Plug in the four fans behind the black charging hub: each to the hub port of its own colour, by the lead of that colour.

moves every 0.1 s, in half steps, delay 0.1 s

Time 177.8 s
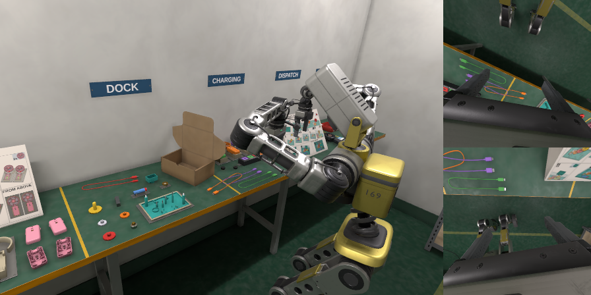C524 R610620575500600500561500579110e681563567 L561622509500600500439500421110e523577449

hold
R501496504
R499488510
R496474519
R495462529
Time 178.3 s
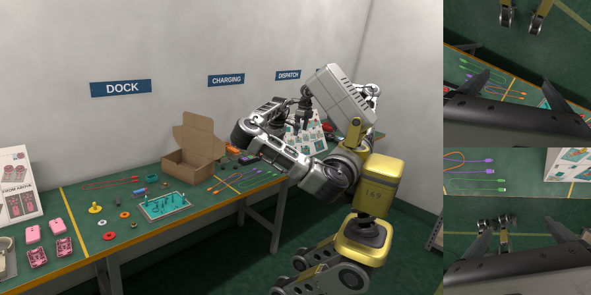C524 R610618576500600500561500579110e681563567 L561622509500600500439500421110e524577449

R495454537
R495452539
R496460534
R498474523
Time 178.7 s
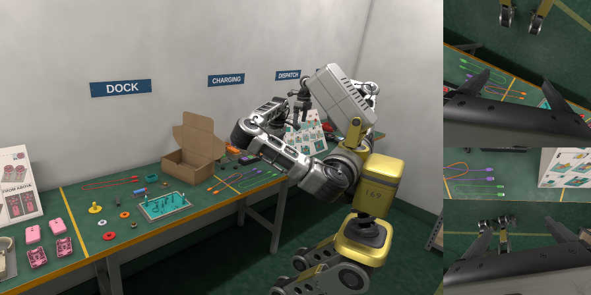C524 R608608584500600500561500579110e679560567 L561622509500600500439500421110e524577449

R498486511
R498494504
hold
hold
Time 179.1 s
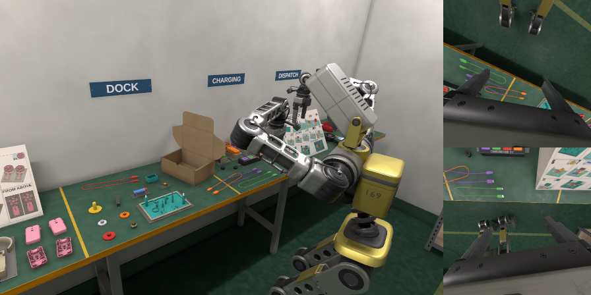C524 R608606586500600500561500579110e677559566 L561622509500600500439500421110e524577449

hold
B499500495
B498500487
B497500477
R503500501 B496500469
L501500502 B495500460
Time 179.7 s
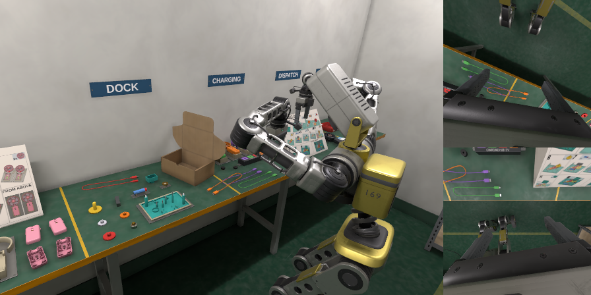C524 R613606587500600500564500577110e681559564 L564622511500600500436500423110e524577452

B494500453
R503500501 B493501446
B492501439
B491501433
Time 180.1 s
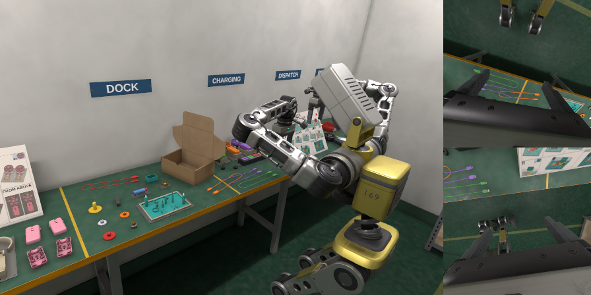C524 R633606586500600500574500568110e697559555 L573622519500600500426500433110e526577466

B490500429
B490500425
B490501421
B489501419
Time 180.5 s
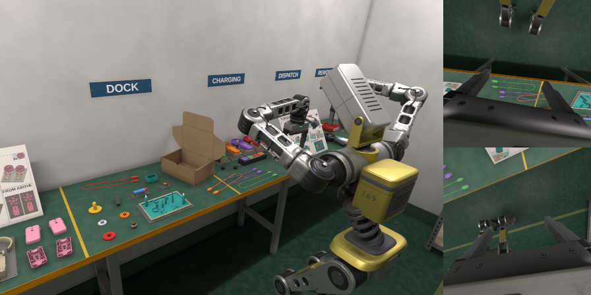C524 R663606580500600500586500551110e719559536 L590622527500600500414500450110e532577485

L500500500 B489501418
R502500499 B489501418
B490501419
B490501421
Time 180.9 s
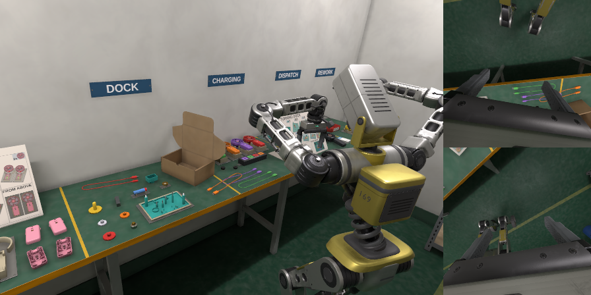C524 R694606566500600500596500528110e738559509 L611622532500600500404500472110e544577506

B490500423
B490500427
B491501432
B492501438
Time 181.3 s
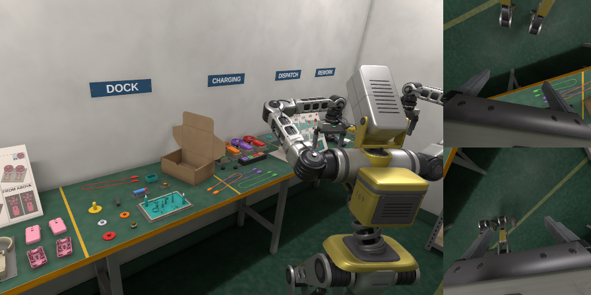C524 R720606545500600500600500505110e749560480 L631622532500600500400500495110e561577522

B493500444
R498500501 B493500451
B494500458
L497500499 B495500466
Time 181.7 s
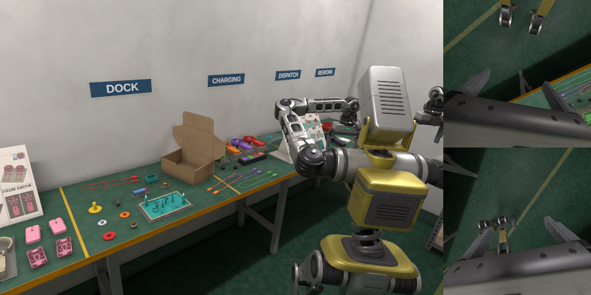C524 R736606526500600500599500488110e753559457 L646622528500600500401500513110e574577531

B497500475
R499500503 B498500484
L498500501 B499500493
B504500498
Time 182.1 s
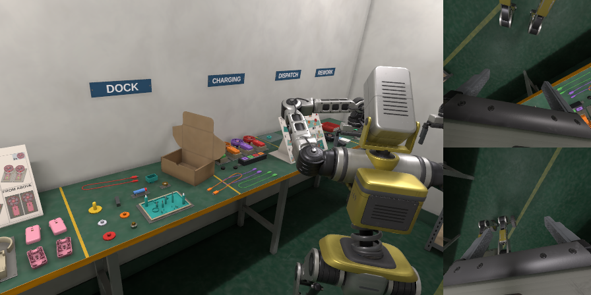C524 R742606517500600500598500480110e753559446 L652622526500600500402500521110e581577534

B512500500
B522500501
B531500501
B540500501
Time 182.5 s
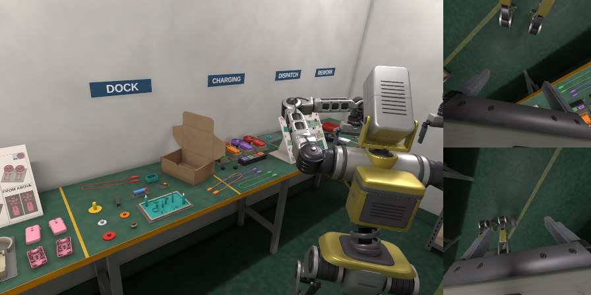C524 R743606523500600500598500479110e755559454 L653622532500600500402500521110e583577542

B548500500
B555500500
B561500501
B565500501
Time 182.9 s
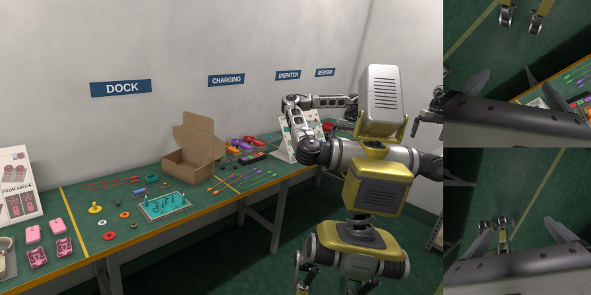C524 R747606541500600500598500479110e758559470 L657622550500600500402500521110e586577558

B567500501
B568500501
B569501501
B567501501
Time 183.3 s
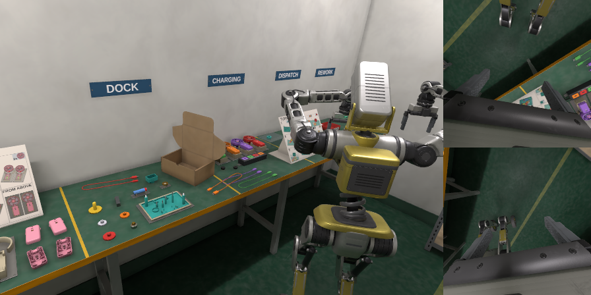C524 R753606570500600500598500480110e764559499 L663622578500600500402500520110e592577586

B564500501
B559500501
B554500501
B547500501
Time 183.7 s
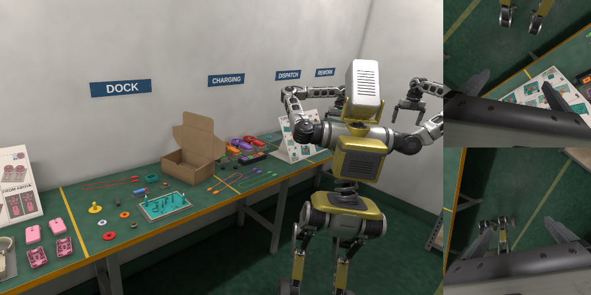C524 R758606598500600500598500480110e770559527 L668622606500600500402500520110e597577614

B539500501
B530500500
B520500500
B511500500
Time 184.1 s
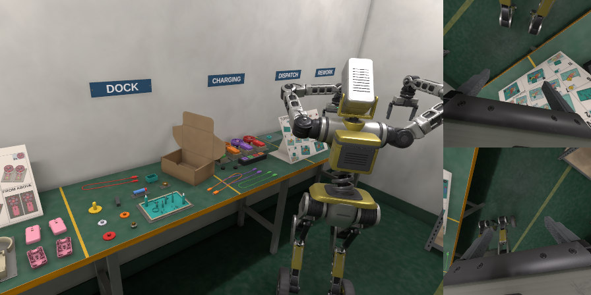C524 R761606615500600500598500480110e773559544 L672622623500600500402500520110e601577631

B503500502
B500500508
B499500517
B500500525
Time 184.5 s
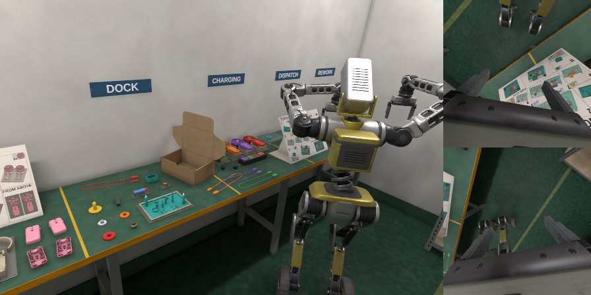C524 R761606618500600500598500481110e774559548 L671622626500600500402500519110e600577633

R498500501 B500500533
R498500501 B501500542
B501500549
L498500501 B500500556
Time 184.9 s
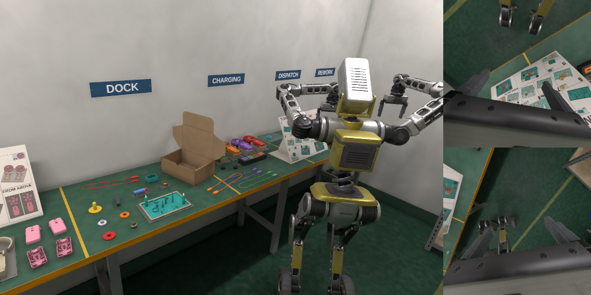C524 R753606628500600500600500491110e773559559 L663622627500600500400500509110e592577627

R498500501 B500500562
B500500568
B500500572
B500500576
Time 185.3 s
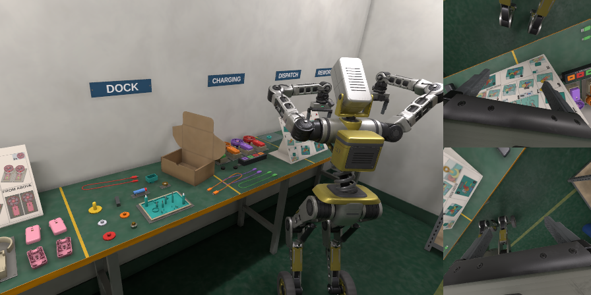C524 R735606644500600500600500509110e767559580 L647622626500600500400500491110e577577613

L499500498 B500500579
B500500581
R498500501 B500500582
B500500583
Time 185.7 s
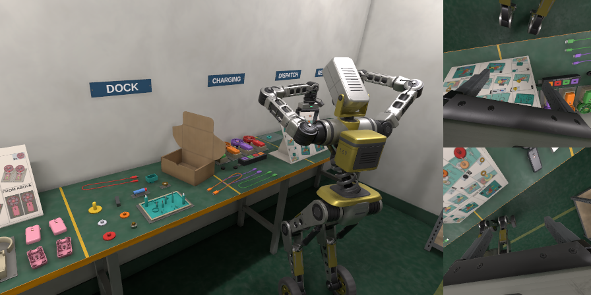C524 R709606659500600500595500532110e755559604 L628622621500600500405500468110e563577591

B500500582
B500500580
B500500577
B500500574
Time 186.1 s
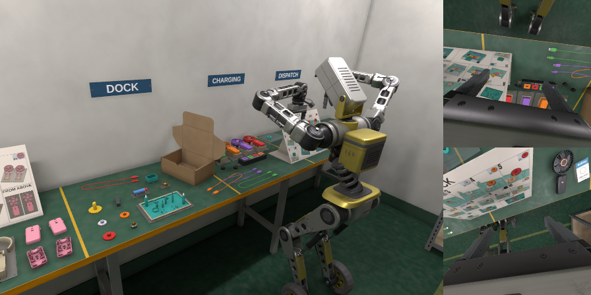C524 R679606668500600500584500555110e737559626 L609622611500600500416500446110e553577566

B500500570
B500500565
R503500501 B500500559
B500500552
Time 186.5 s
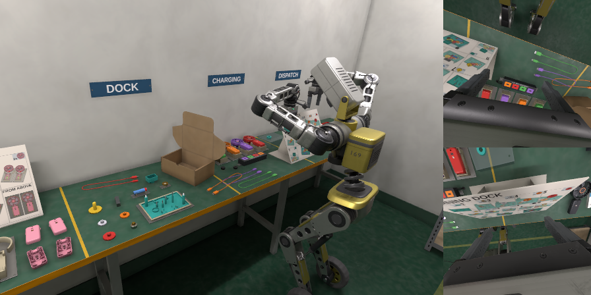C524 R651606669500600500570500571110e717559641 L596622598500600500430500429110e550577543

B500500545
B500500538
B500500530
L501500502 B500500521
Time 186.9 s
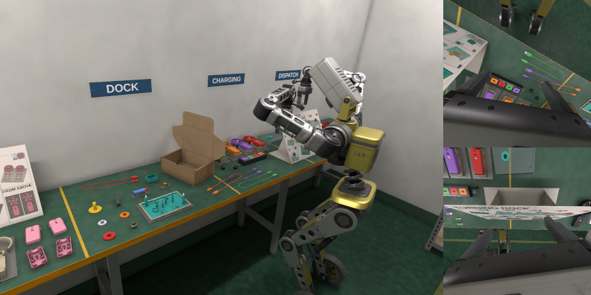C524 R634606667500600500560500580110e703559648 L588622589500600500440500420110e551577528

R503500501 B500500512
L501500502
hold
hold
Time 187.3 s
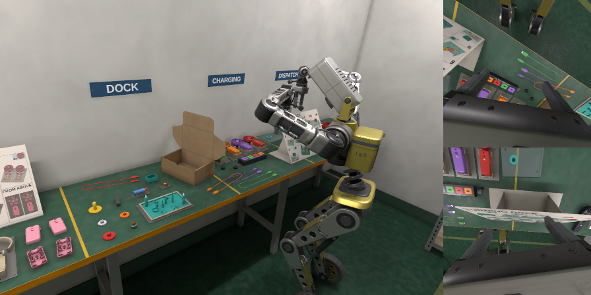C524 R629606666500600500556500583110e698559650 L586622586500600500444500417110e552577523

hold
L497502499500494500460
L497506499501488502460
L494510499502478503460
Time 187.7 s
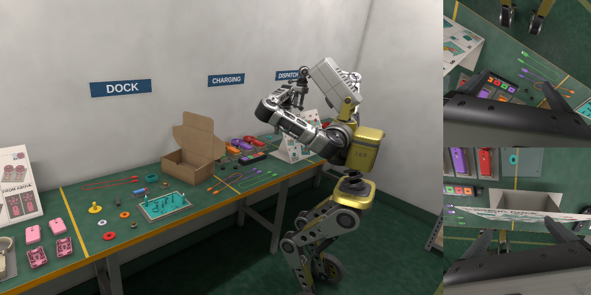C524 R629606666500600500556500583110e698559650 L586622586500600500445500416099e552577524

L492512498503468505461
L489514498502458506500
L489516498502452506500
L489518498503450508500
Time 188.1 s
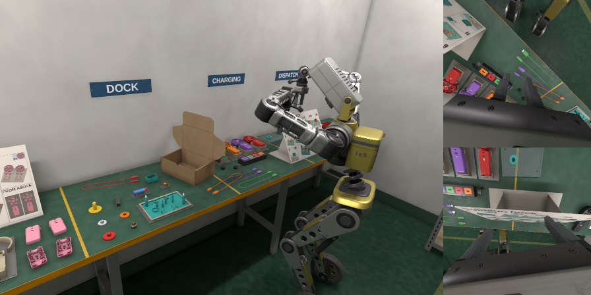C524 R629606666500600500556500583110e698559650 L585625586496600501466500406031e552576522

L488518496501450509500
L489518498500448507500e508484502
L489520498500448507500
L489518498498450508500
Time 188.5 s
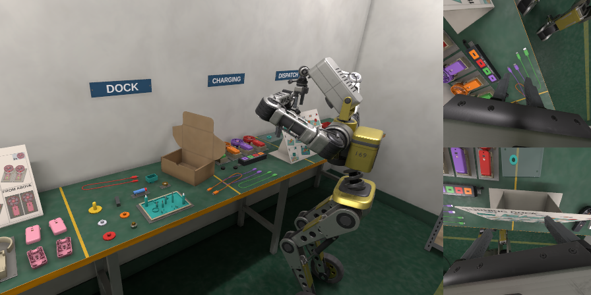C524 R629606666500600500556500583110e698559650 L582629585490600499503500400031e553574522

L489518498498450508500
L487518499498448508500
L487518499497448507500
L488518496496448508500
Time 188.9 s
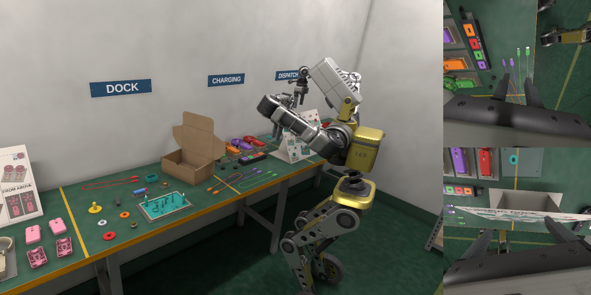C524 R629606666500600500556500583110e698559650 L580633585486599494540500409031e555573524

L488518496496450508500
L489518498494450506500
L489520498493448504500
L489520498493448504500e508498516
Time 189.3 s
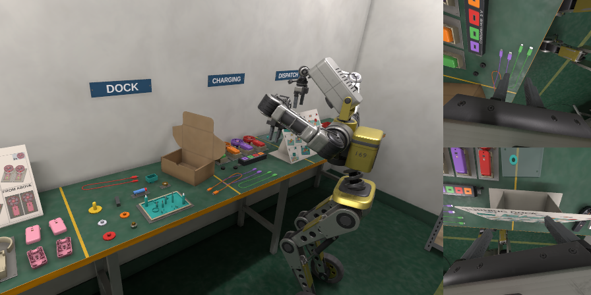C524 R629606666500600500556500583110e698559649 L577637584485598484572500430031e556573528

L489518498493450504500
L489518498493450504500
L489520498492450503500
L489520498492450503500
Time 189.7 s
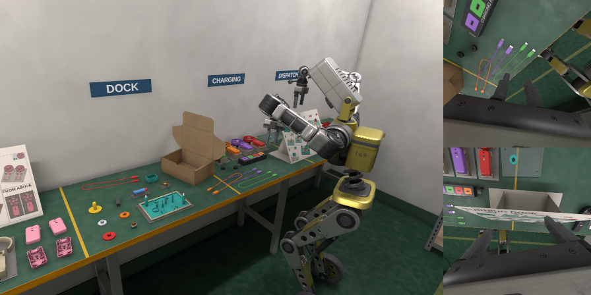C524 R629606666500600500556500583110e698559649 L575641584490596474593500463031e557573531

L491518497494448502500
L489518498493448500500
L489518498493450500500
L489520498492450498500
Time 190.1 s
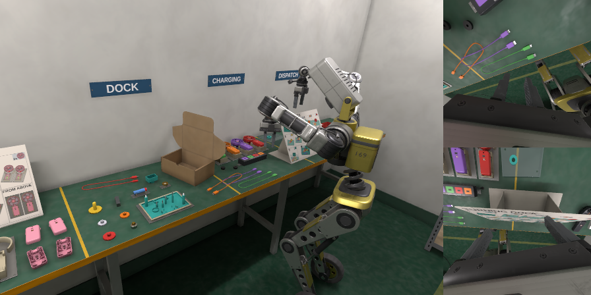C524 R629606666500600500556500583110e698559649 L572645583501594467600500501031e556576533

L489520498492450498500
L489520498492450498500
L489520498493450497500e492512496
L491518497493448497500
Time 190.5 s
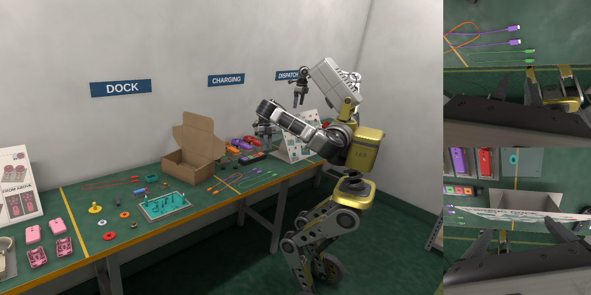C524 R629606666500600500556500583110e698559649 L570649583515592464592500538031e555580533

L491518497494448494500
L489520498494450494500
L490520499494450494500
L492520498496450493500
